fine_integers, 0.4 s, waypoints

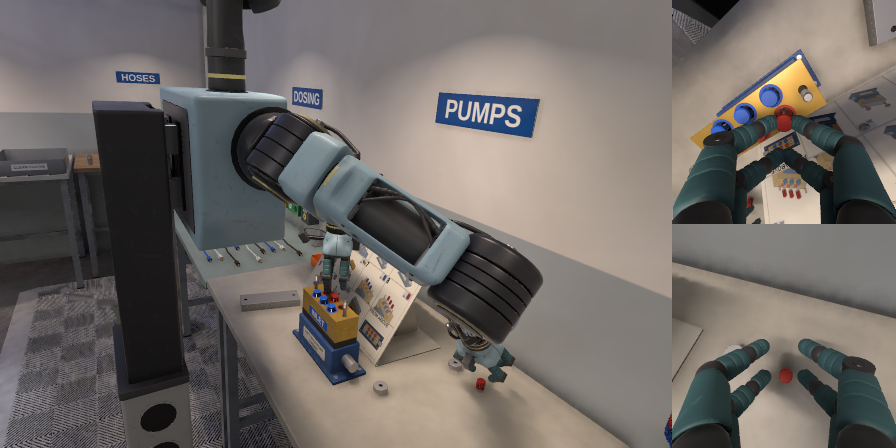R 518 -254 860, 58 19 -79, 30 -95 0, 28, tips 18 -22 131, 19 22 131, -19 22 131, -19 -22 131. L 300 22 962, -1 -2 -100, 58 82 -3, 10, tips 19 13 130, 19 -13 130, -19 -5 127, -19 5 127. Base. Camera -144 -723 1410, 48 82 -32, 87 -49 5
51760,-25435,85954,-28466,-4390,-9700,2776,1837,-2197,13139,1857,2199,13085,-1857,2242,13133,-1857,-2192,13113,29990,2174,96229,-9478,-29870,396,1025,1906,1323,12955,1857,-1322,13039,-1857,-479,12675,-1857,458,12697,0,0,0

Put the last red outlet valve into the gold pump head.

51631,-25209,86783,-30411,75,-7841,2744,1836,-2203,13136,1857,2227,13122,-1857,2172,13106,-1857,-2143,13086,30039,2245,94548,-9466,-29883,375,0,1885,-1546,11302,1557,3054,9461,-1857,2688,10094,-1857,-2720,10111,-7,10,2
